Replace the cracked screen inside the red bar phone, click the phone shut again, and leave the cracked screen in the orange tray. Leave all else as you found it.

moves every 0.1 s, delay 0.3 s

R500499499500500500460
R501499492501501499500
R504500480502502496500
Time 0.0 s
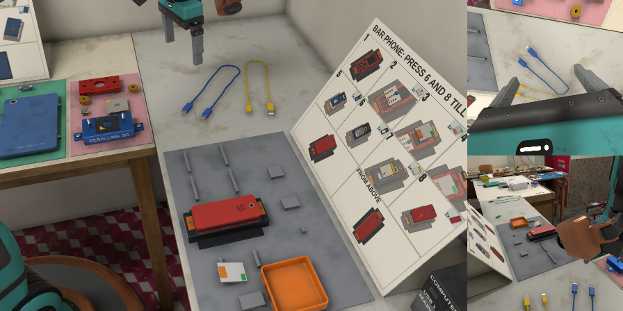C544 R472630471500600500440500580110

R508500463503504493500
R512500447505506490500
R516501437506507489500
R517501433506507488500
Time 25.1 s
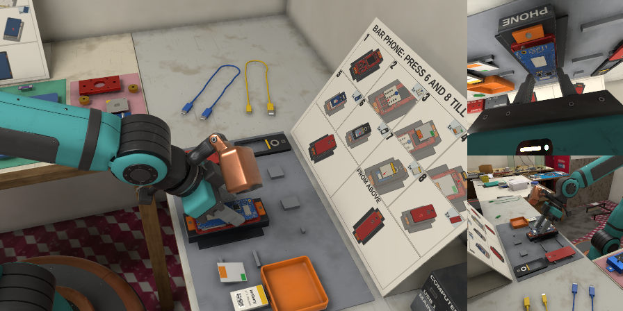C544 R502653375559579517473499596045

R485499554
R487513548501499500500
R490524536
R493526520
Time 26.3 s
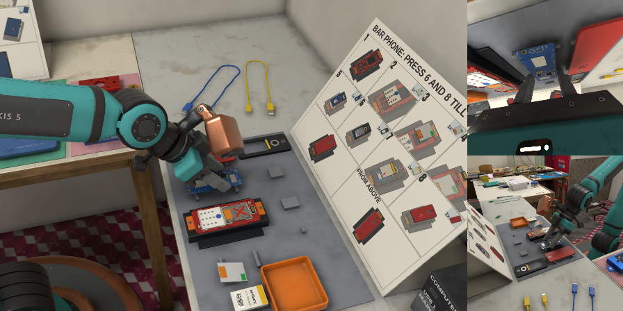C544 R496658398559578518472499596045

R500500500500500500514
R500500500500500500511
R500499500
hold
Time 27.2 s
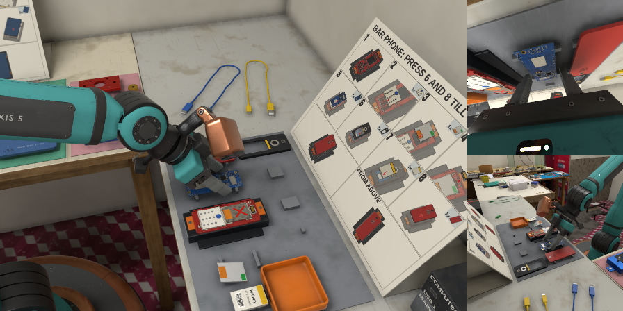C544 R496659398559579518472499596056

R506464482
R511467466
R516478453500501500488
R518493449500501499500
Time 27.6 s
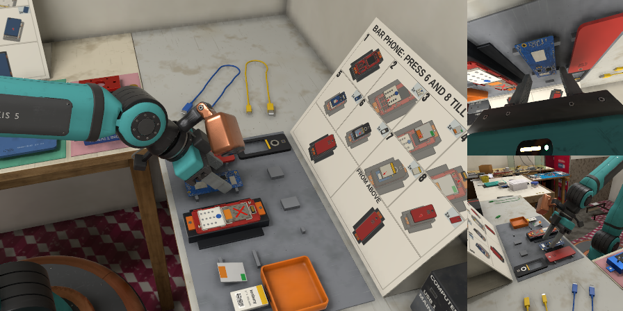C544 R496655398559579518472499596056

R516505452
R511513465
R507517478
R503516490
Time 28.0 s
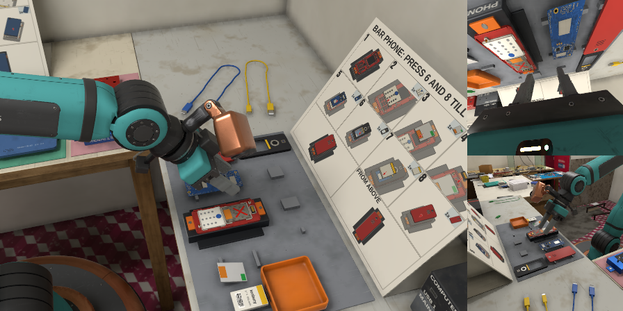C544 R501647385559578518472499596044

R501514495
R500509498
R499507499
hold
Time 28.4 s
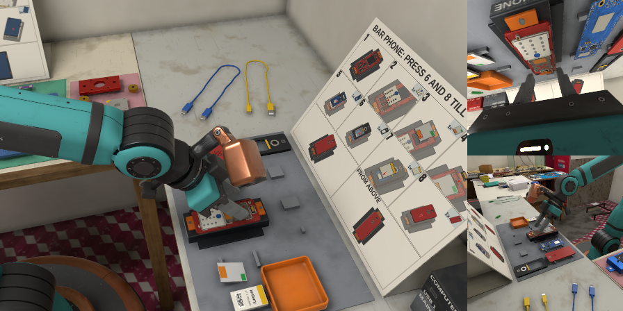C544 R504652376560578518473499596044

hold
hold
hold
R500499500500500500487
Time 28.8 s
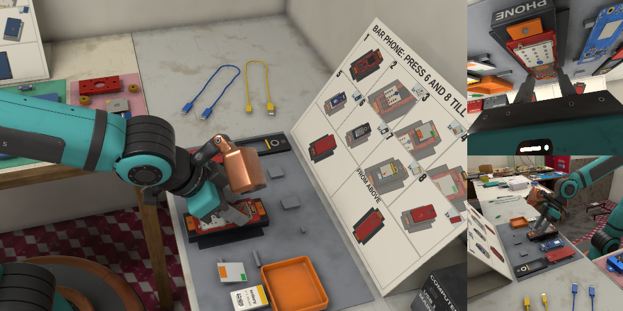C544 R504655376560578517473499596044

hold
hold
R499499499500500500493
hold
hold
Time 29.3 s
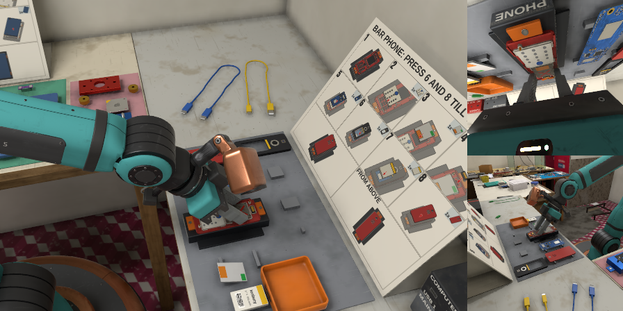C544 R504655376560578517473499596035

hold
R500497500
R500494500
R500488499
R501483496
R508480485
R517479472
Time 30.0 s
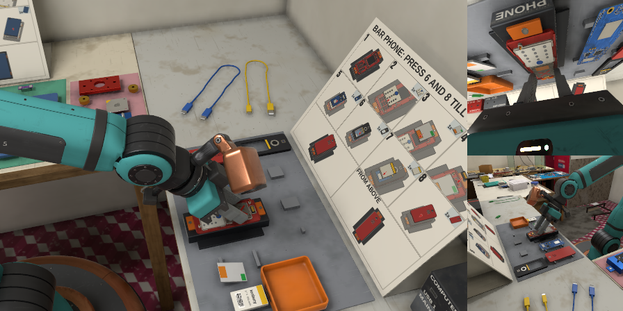C544 R504654376560578517473500596035

R526484459
R532491450
R534496446
R535499445
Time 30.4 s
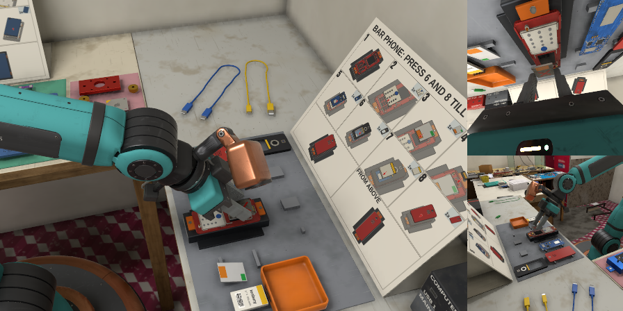C544 R506649372560578518473499596035

R533501448
R529504453500500499500
R523508463
R516511473
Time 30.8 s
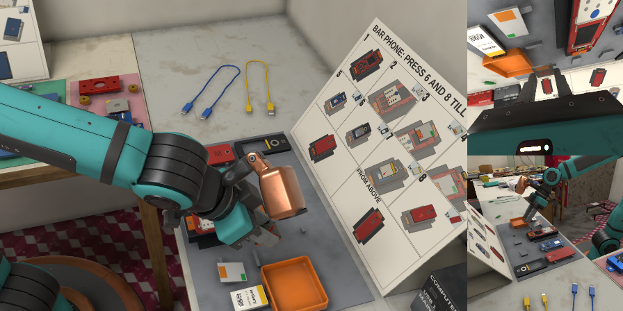C544 R517646356560578518472499596035

R509512484
R504511492
R500507497
hold
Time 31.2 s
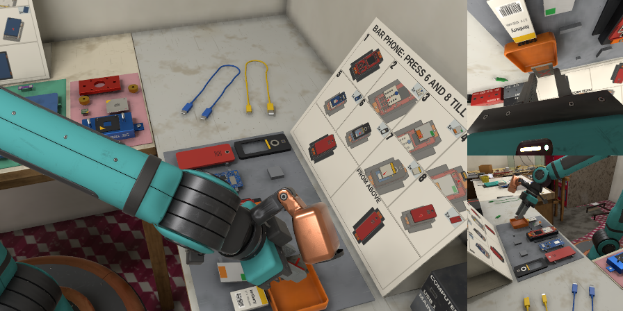C544 R526649343560578518472499596035

hold
hold
hold
hold
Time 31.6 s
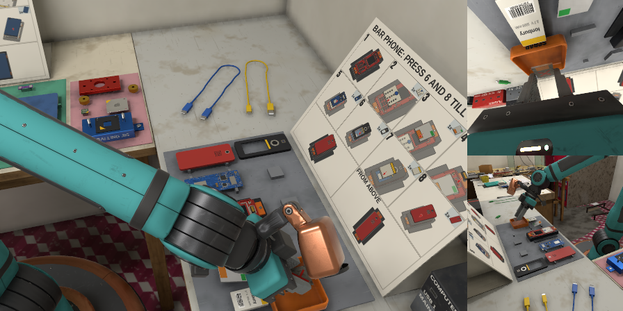C544 R527652341560578518472499596035

hold
R499499501
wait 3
R499505499
R499512499
R499516500
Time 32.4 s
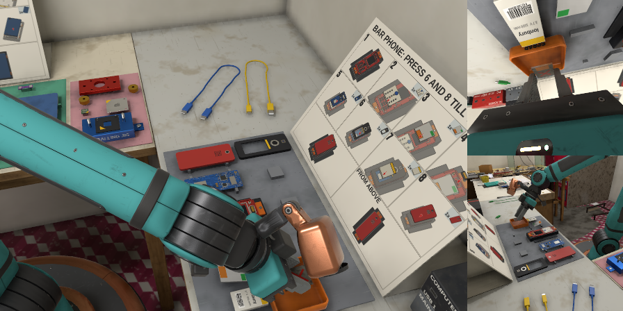C544 R527652341560578518472499596035

R499515500
R499511500
R499508500
R499505500
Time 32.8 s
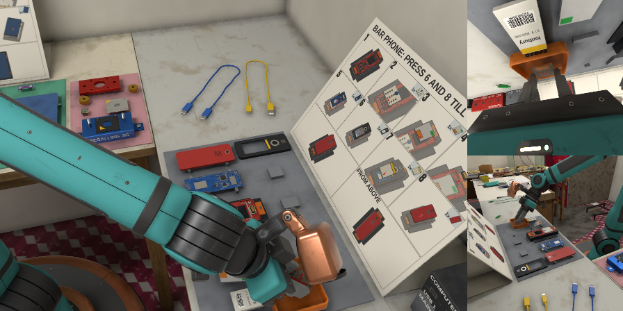C544 R527656341560578518472499596035

R499504500
hold
hold
hold
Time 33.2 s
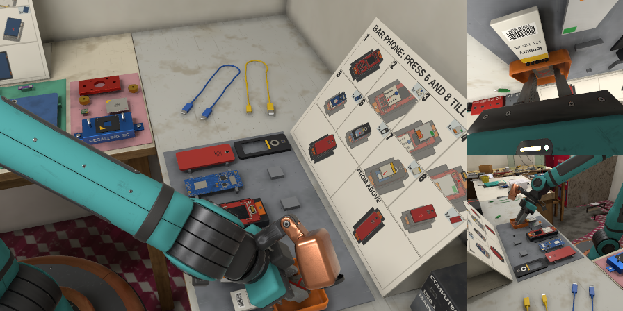C544 R527659341560578518472499596035

R499499500500500500514
R499499500500500500507
hold
hold
hold
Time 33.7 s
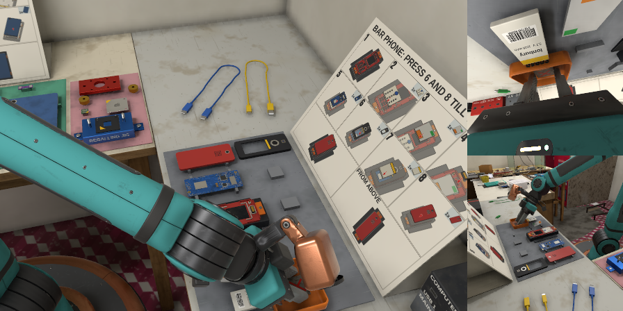C544 R527659341560578518472499596043

hold
R499493500
R498485500
R492472501499501502500
R483463504499502505500
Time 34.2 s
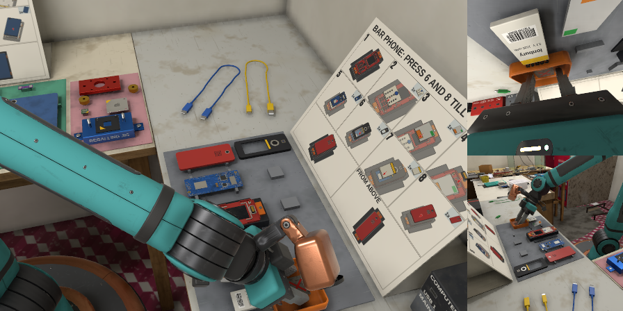C544 R527659341560578518472499596042

R466466509498503508500
R451477513497503511506
R445491515497503511500
R448502514497503510500
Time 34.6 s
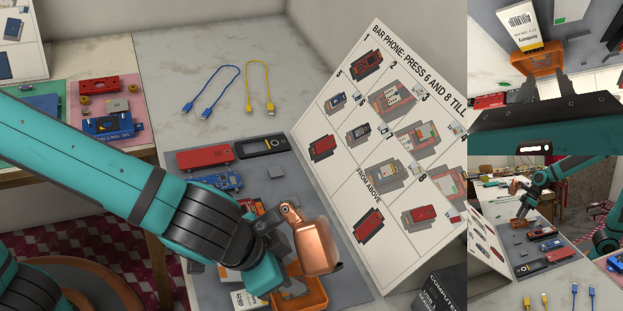C544 R524651342558580517474499596042

R460511511498503508500
R473516507498502506500
R485515503499501505500
R492513502
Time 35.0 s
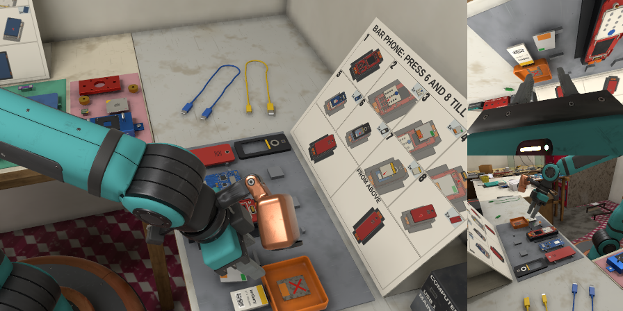C544 R508648347549586512477500597048

R497509500
R499506500500501501500
R499504499
R499502500
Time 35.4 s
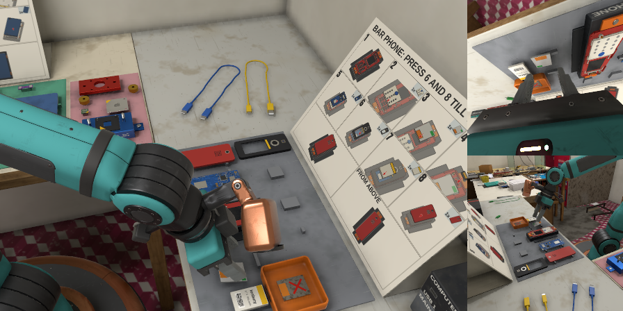C544 R502653348545589510479500598048

R499501500
hold
hold
hold
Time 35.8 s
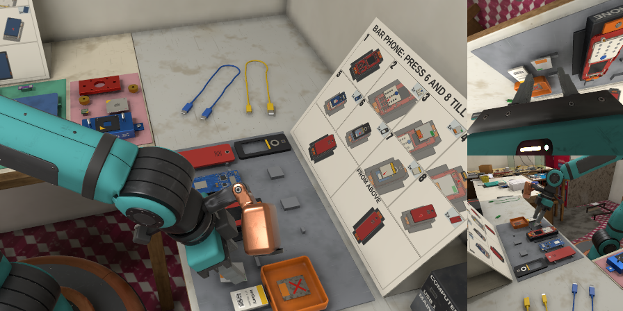C544 R502655348544589509479500598048

R499504499500499500500
R500508499
R500510499
R500509499
R499506499
R499504499
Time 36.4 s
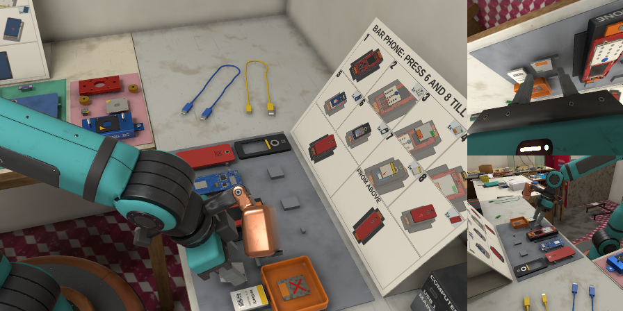C544 R502656348544589510479500598048

hold
hold
R500500500
hold
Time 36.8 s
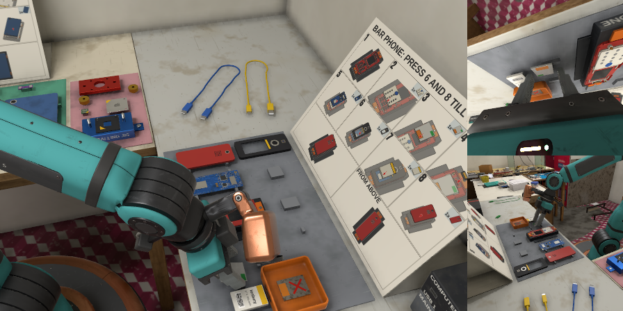C544 R502659348544589510479500598048

hold
hold
R499499500500500500483
hold
hold
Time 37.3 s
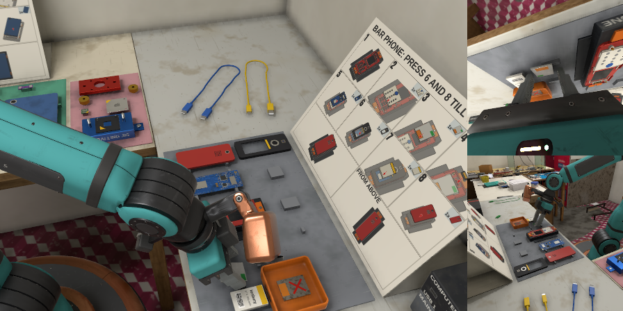C544 R503659348544589510479500598048

R499499499
R499499499500500500493
R499499499500500500504
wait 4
R499495500
R499490500500500499500
R499481502500499497500
R500473506501499495500
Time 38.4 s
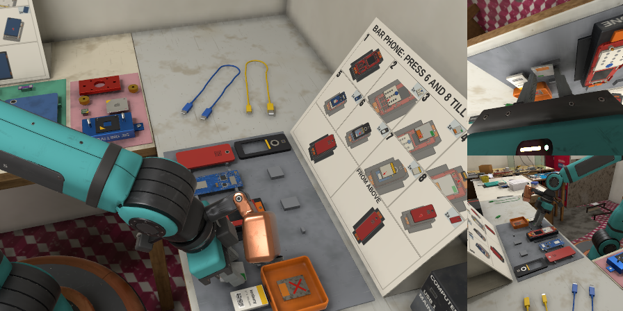C544 R503659348544589510479500598035

R501469520502498492500
R502470536502497490500
R503479550503497488500
R503488556503497487500
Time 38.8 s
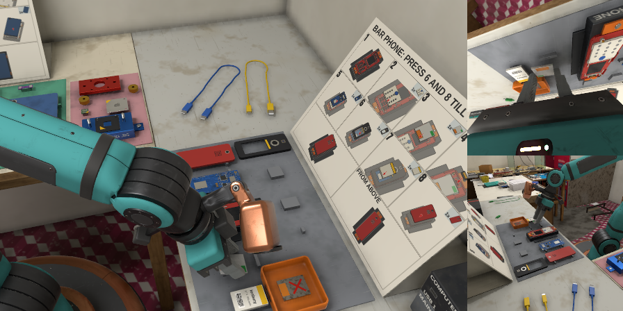C544 R503653349547588510478500598035

R503499553504497488500
R502506546503497490500
R501510533503497492500
R500513522502498494500
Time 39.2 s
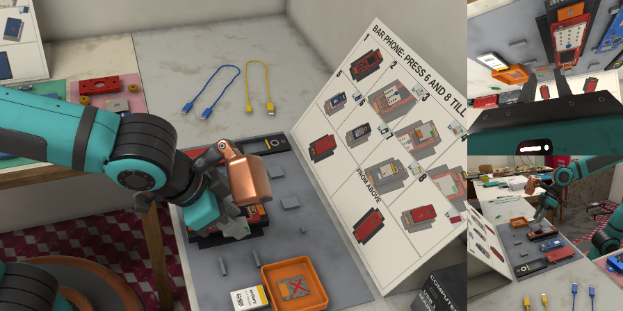C544 R504647364557581513475501597035

R500512511
R500511504501499498500
R499508501
R499506500
